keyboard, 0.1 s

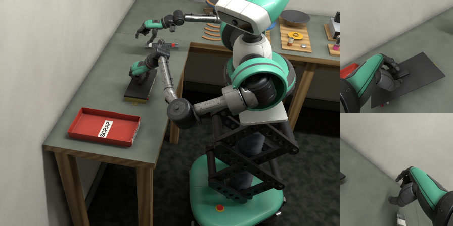R -110 936 1655, -46 89 1, -89 -46 3, 33, tips 15 13 124, 15 80 125, 7 43 74, -10 40 66, -22 39 60. L -104 988 1377, 4 97 24, 98 0 -19, 25, tips 15 -26 124, 23 -67 125, 6 -67 125, -10 -40 66, -21 -39 60. Base. Camera 1850, 2 66 75, 100 -3 0

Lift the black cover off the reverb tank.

L> f3 x9 index 0 1 -1
